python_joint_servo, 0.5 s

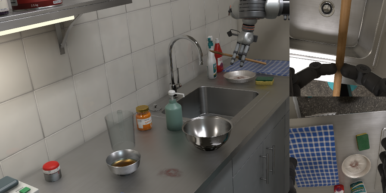R joints -32 134 39 118 -58 73 139, 415 -249 369, 0 0 -100, 0 100 0, 126, tips 0 -75 145, 23 74 147, 0 74 147, -23 74 147. L joints 101 41 -105 105 -96 75 -20, 539 187 222, 22 2 -98, 9 -100 0, 4, tips 0 13 129, 23 -85 143, 0 -9 131, -23 -78 145. Torso joints 860. Base. Camera -171 1869 685, 60 -73 -32, -79 -60 -11
right.servo_j([-0.564, 2.334, 0.685, 2.058, -1.015, 1.268, 2.432])
right.gripper.move(0.126)
right.move_thumb(0.000, -0.075, 0.145)
right.move_index(0.023, 0.074, 0.147)
right.move_middle(0.000, 0.074, 0.147)
right.move_ring(-0.023, 0.074, 0.147)
left.servo_j([1.758, 0.723, -1.837, 1.832, -1.676, 1.314, -0.353])
left.gripper.move(0.004)
left.move_thumb(0.000, 0.013, 0.129)
left.move_index(0.023, -0.085, 0.143)
left.move_middle(0.000, -0.009, 0.131)
left.move_ring(-0.023, -0.078, 0.145)
torso.move(0.860)
base.move(0.000, 0.000, 0.000)

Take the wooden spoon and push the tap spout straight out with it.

right.servo_j([-0.562, 2.334, 0.686, 2.059, -1.014, 1.269, 2.433])
left.servo_j([1.778, 0.723, -1.859, 1.872, -1.669, 1.308, -0.317])
left.gripper.move(0.000)
left.move_thumb(0.000, -0.005, 0.116)
left.move_index(0.023, -0.089, 0.140)
left.move_middle(0.000, 0.020, 0.104)
